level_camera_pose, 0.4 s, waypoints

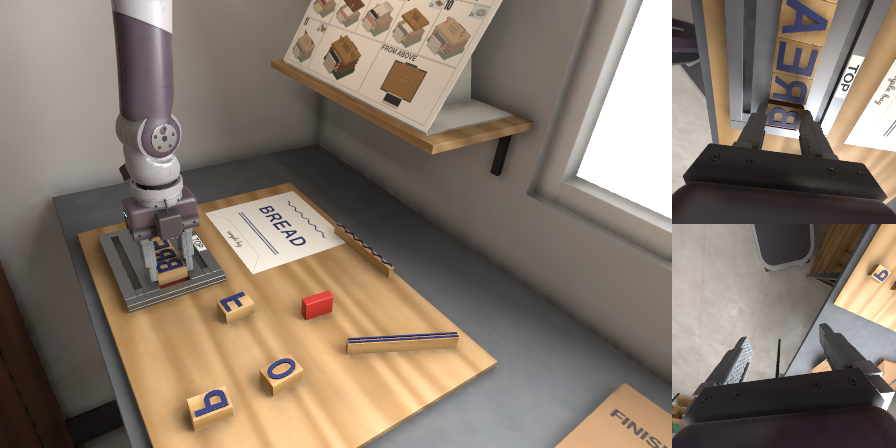R -213 227 69, 0 100 0, 41 0 91, 94. L -234 470 586, -1 100 -1, 83 1 56, 45. Base. Camera 514, 3 54 84, 100 -6 0
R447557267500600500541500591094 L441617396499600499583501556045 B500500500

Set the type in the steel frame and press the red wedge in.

L441618397499600499583501556033
